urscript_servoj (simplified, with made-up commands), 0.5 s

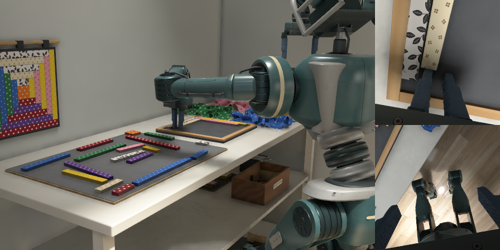R joints 140 21 -99 93 -43 98 -108, 349 -47 312, 0 0 -100, 0 -100 0, 110. L joints 83 56 -80 81 -95 93 -23, 521 374 27, 1 1 -100, -74 -67 -2, 17. Torso joints 266. Base. Camera -1129 782 419, 94 -26 -22, -26 -97 1
right: servoj([2.4381, 0.3715, -1.7208, 1.6286, -0.7575, 1.7065, -1.8890])
right: rq_move(0)
left: servoj([1.4413, 0.9839, -1.3962, 1.4136, -1.6653, 1.6179, -0.4095])
left: rq_move(217)
set_torso([0.266])
set_base([0.000, 0.000, 0.0000])

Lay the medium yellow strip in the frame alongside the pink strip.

left: servoj([1.4674, 0.9943, -1.3830, 1.4205, -1.6548, 1.6540, -0.4054])
left: rq_move(186)
